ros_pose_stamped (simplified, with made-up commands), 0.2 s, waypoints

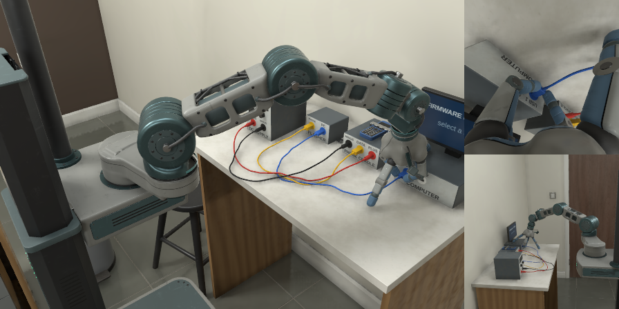R 642 -355 48, 32 10 -94, -7 99 8, 12, tips 0 -15 156, 126 0 136, 0 16 159, -109 0 150. Base. Camera -218 -859 701, 47 71 -53, 81 -58 -5
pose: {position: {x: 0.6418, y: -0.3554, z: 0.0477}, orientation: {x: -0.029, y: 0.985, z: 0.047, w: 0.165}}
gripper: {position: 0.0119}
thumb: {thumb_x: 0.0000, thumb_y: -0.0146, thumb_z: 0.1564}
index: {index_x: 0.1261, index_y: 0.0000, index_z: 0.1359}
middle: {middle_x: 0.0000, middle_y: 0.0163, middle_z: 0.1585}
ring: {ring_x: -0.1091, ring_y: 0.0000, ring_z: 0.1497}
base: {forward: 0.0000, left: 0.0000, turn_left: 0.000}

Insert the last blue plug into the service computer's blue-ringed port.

pose: {position: {x: 0.6429, y: -0.3542, z: 0.0464}, orientation: {x: -0.029, y: 0.985, z: 0.047, w: 0.165}}
gripper: {position: 0.0193}
thumb: {thumb_x: 0.0000, thumb_y: -0.0196, thumb_z: 0.1564}
index: {index_x: 0.1244, index_y: 0.0000, index_z: 0.1363}
middle: {middle_x: 0.0000, middle_y: 0.0213, middle_z: 0.1585}
ring: {ring_x: -0.1094, ring_y: 0.0000, ring_z: 0.1495}
base: {forward: -0.0001, left: 0.0000, turn_left: 0.000}
